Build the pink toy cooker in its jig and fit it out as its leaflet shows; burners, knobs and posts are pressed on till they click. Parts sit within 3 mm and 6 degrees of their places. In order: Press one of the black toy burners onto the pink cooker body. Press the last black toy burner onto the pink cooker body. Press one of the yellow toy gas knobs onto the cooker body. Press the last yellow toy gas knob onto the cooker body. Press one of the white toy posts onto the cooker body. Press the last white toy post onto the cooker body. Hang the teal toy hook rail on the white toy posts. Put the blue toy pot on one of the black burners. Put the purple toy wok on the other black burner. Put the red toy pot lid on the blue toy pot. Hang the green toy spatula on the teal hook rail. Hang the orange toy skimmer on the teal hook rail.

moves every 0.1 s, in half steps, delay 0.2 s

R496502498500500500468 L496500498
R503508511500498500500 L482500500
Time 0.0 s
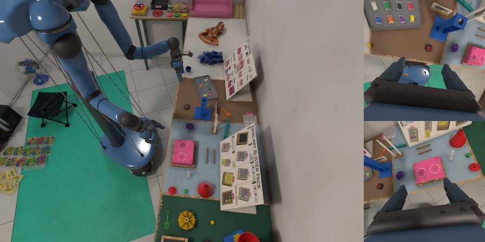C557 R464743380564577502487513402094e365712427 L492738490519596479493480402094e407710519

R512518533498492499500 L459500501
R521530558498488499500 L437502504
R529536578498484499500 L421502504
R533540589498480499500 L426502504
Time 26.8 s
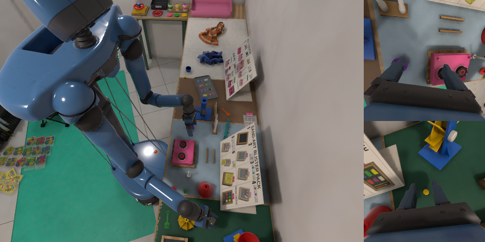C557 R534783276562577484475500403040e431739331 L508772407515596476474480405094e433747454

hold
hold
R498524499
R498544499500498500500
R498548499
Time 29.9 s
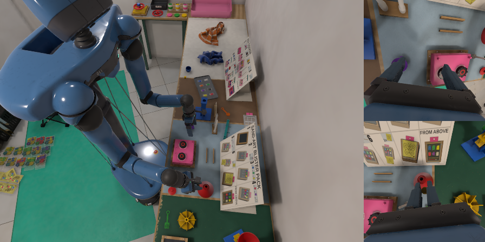C557 R513761322561579507512499401017e410747348 L508772407515596476474480405094e433747454

R450502600502476501500
R450510600503478499500
R451520599504478497500
R452530597504476497500
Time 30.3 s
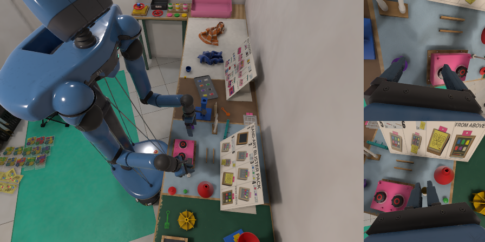C557 R502761347558579518530500405017e397747353 L508772407515596476474480405094e433747454

R450536596503476499500
R451540594501478498500
R454542593502478496500
R453542591505478496500
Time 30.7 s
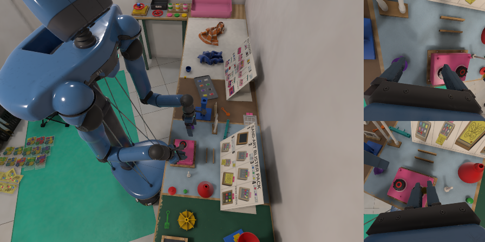C557 R492768368555578528545500411017e383745354 L508772407515596476474480405094e433747454

R459536578504482497500
R467532559502486496500
R479528536501490498500
R490524515
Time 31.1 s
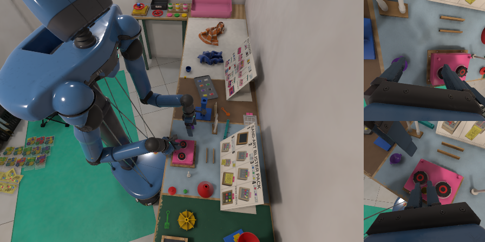C557 R484775383553577535556499417017e374743348 L508772407515596476474480405094e433747454

R496516503
hold
hold
hold
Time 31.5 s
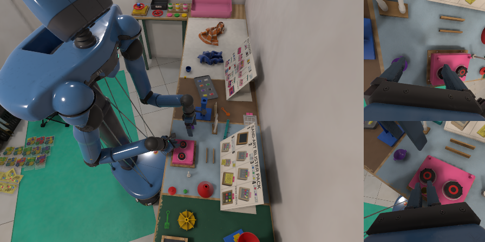C557 R484778384553577536557500418017e373743348 L508772407515596476474480405094e433747454

R497512496501500498500
R497520496
R497520496
R499516497
R498516499
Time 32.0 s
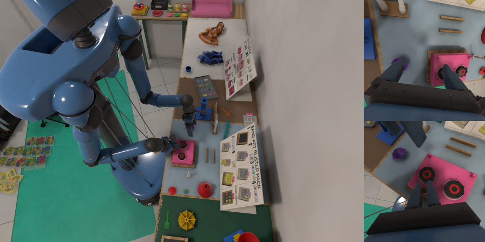C557 R484781384553576536557500418017e373743348 L508772407515596476474480405094e433747454

R496516498
hold
R497516496
hold
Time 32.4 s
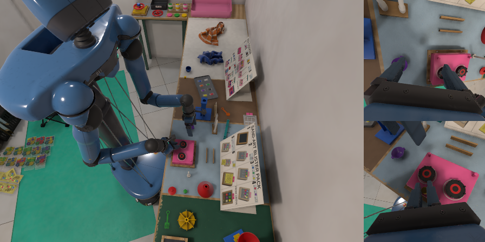C557 R484781384554576537557499418017e372743348 L508772407515596476474480405094e433747454

hold
R496512498 L497504523504492502460
R498508499501500503510 L496506552508484502460
R498508499501500503509 L492508577510476503460
R498504499 L490510596512470504460
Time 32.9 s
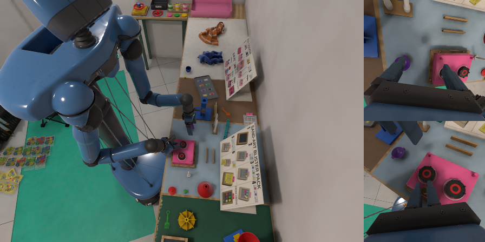C557 R484781384554576537557500418017e372743348 L508773413515597479480482404087e431747455

R496484498 L489512604514466503467
R500462496500498500500 L489512607515466501500
R515450481500494500500 L489510607516466499500
R530448464500490500500 L488510606516466499500
